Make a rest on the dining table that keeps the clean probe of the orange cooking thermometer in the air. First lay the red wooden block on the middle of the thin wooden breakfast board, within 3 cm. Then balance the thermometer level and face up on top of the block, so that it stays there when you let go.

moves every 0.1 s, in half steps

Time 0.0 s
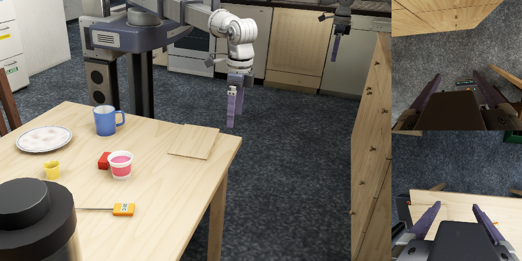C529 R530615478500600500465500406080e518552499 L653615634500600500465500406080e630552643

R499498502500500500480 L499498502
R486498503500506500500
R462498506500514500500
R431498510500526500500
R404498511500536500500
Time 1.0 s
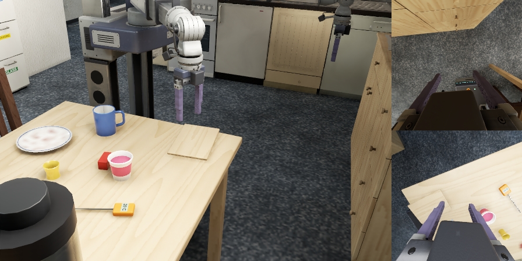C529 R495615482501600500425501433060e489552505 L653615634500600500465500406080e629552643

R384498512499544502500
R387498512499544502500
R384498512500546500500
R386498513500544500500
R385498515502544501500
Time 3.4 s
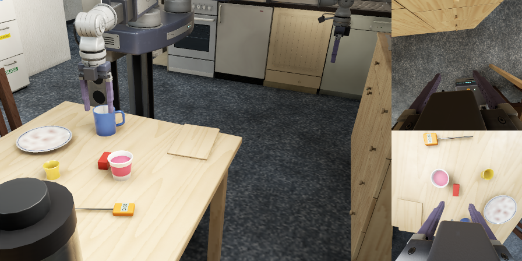C529 R431616489500600500401500513060e435554514 L653616634500600500465500406080e630554643

R500550500e499546497 L499550502e499546502
R500560500e499552497 L499562502e499552502
R499564502e500552500 L499564502e499552502
R501560503e500550500 L502562501e500550500
R501562503e500550500 L502562501e500550500
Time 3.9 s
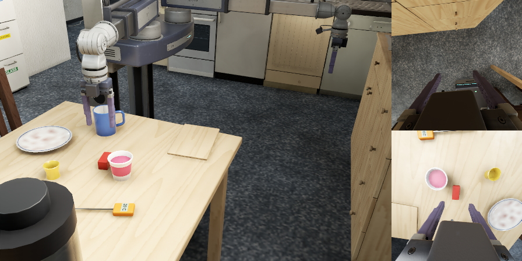C529 R431630489500600500401500513060e435565514 L653629634500600500465500406080e630565643

R502562501e501550498 L500564500e500550500
R500562500e499550497 L499564502e500550500
R500562500e499550497 L499562502e500550500
R499562502e498550499 L501564503e500550500
R502562501e500550500 L502562501e500550500
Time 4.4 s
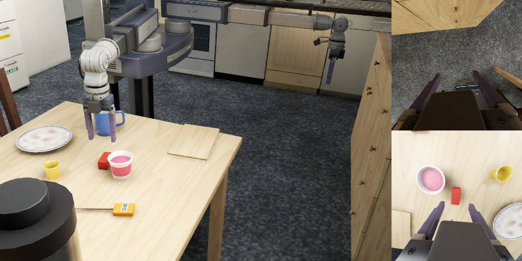C529 R431642489500600500401500513060e435578514 L653642634500600500465500406080e629578643

R502560501e500550500 L500560500e500550500
R500552500e501552498 L500552500e500552500
R499538502e498540499 L500538500e500540500
hold
hold
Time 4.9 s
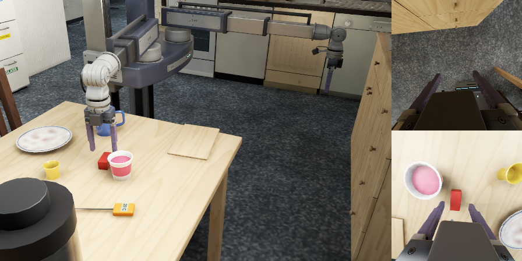C529 R431651489500600500401500513060e435588514 L653651634500600500465500406080e630588643

hold
L499498502
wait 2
R500504500e501506498 L502504501e500506500
R500518500e501520498 L502518501e500520500
R502536501e501536498 L502538501e500536500
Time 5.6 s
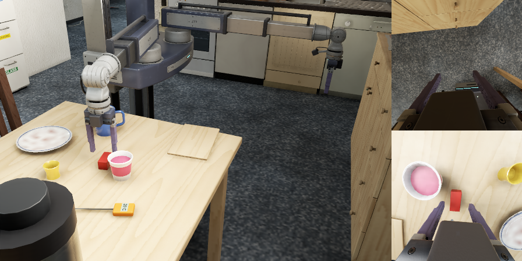C529 R431653489500600500401500513060e435589514 L653653634500600500465500406080e630589643

R502548501e500548500 L499550502e499548502
R501548503e500552500 L499550502e499552502
R499538502e498540499 L499538502e500540500
L502520501
hold
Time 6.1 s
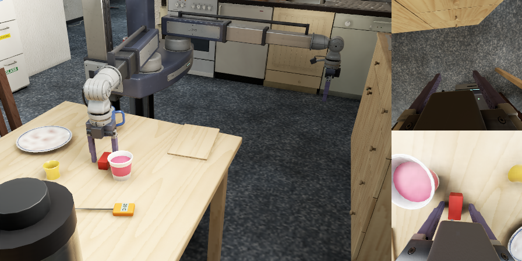C529 R431662489500600500401500513060e435599514 L653662634500600500465500406080e629599643

hold
hold
hold
R505498496500498500494
R509498494
R508498496500498500500
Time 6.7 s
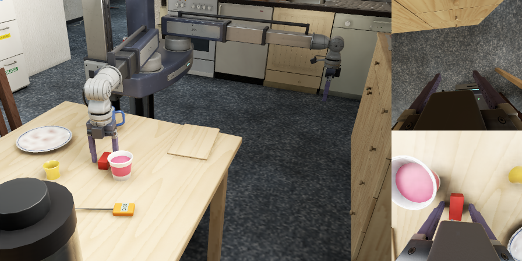C529 R432662489500600500401500513060e435599513 L653661634500600500465500406080e630599643

hold
R500498500500500500494
hold
R500498500500500500494
hold
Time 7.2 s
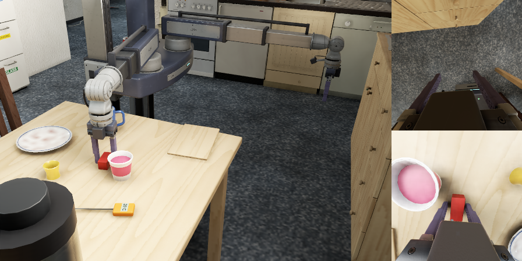C529 R433662488500600500401500512042e436599513 L653662634500600500465500406080e630599643

R501498503500500500494
hold
R502498501500500500494
R500498500
R500498500500500500494
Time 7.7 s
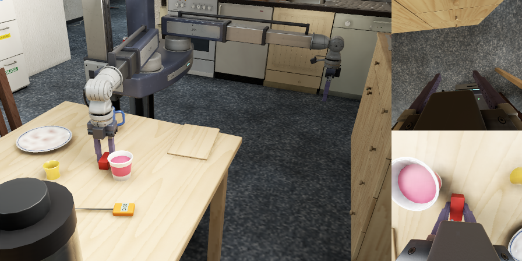C529 R433662488500600500401500512030e436599513 L653662634500600500465500406080e630599643

hold
R499496502500500500494 L499498502
R499488502e500492500 L500490500e500492500
R500474500e500476500 L500474500e500476500
R502454501e500460500 L500456500e500460500
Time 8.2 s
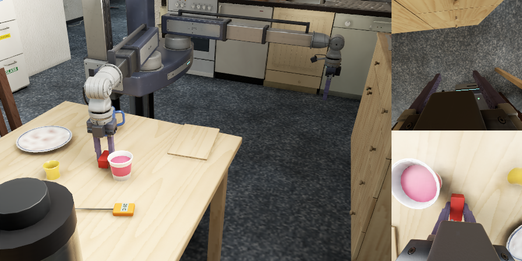C529 R433659488500600500401500512029e436597513 L653659634500600500465500406080e630597643

R502440501e500450500 L499440502e500450500
R501432503e499448502 L499434502e500448500
R500434500e500450500 L501434503e500450500
R500434500e500450500 L502436501e500450500
R500434500e500450500 L502436501e500450500
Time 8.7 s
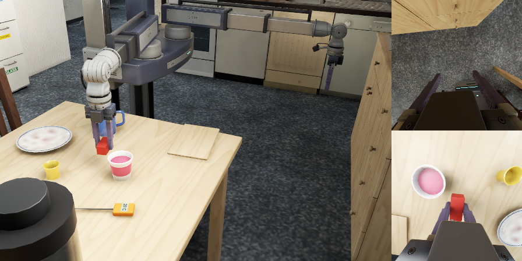C529 R433646488500600500401500512029e436585513 L653646634500600500465500406080e630585643

R501440503e499450502 L500442500e500450500
R501454503e499456502 L499454502e500456500
hold
R500492500
hold
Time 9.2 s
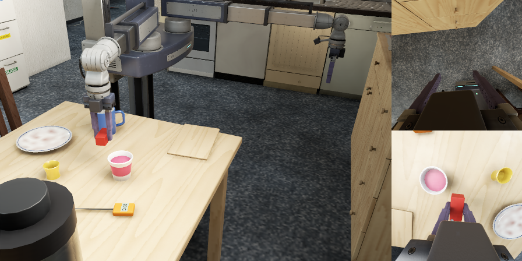C529 R433640488500600500401500512029e436577513 L653639634500600500465500406080e629577643

hold
hold
R522496514500512500500
R545496527500526500500
R575496547500542500500
R592498556500554500500
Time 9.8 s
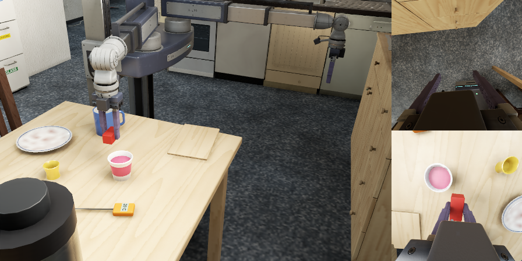C529 R440640492500600500404500526029e442577517 L653639634500600500465500406080e629577643

R602498563498560499500
R604498561498560499500
R605498562501562498500
R604498561501562498500
R605498562501562498500
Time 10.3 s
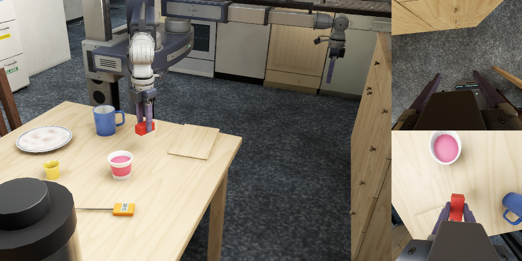C529 R464640506499600500428499569029e461577531 L653639634500600500465500406080e629577643

R604498564498562499500
R605498562501562498500
R604498561501562498500
R604498561501562498500
R601498562498560499500
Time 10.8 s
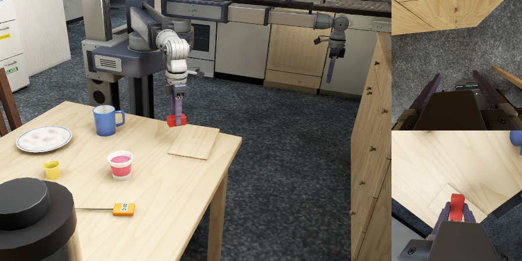C529 R489640521499600500470500595029e480577544 L653640634500600500465500406080e629577643

R587498553498552499500
R567498540501540498500
R538498523501524498500
R515498510
L500498500
